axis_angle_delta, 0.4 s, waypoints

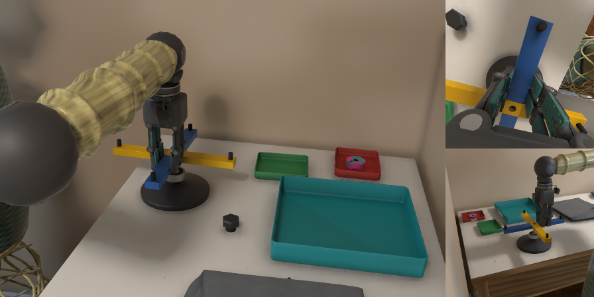R 526 -186 109, -1 0 -100, -91 42 1, 29. Base. Camera 442 -1164 614, 18 88 -44, 98 -20 1

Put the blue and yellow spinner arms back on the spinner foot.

position: 0.0 0.1 -2.0; rotation: 0.88 -0.43 0.23 0.2; gripper: 1.9
base: 0.0 0.0 0.0
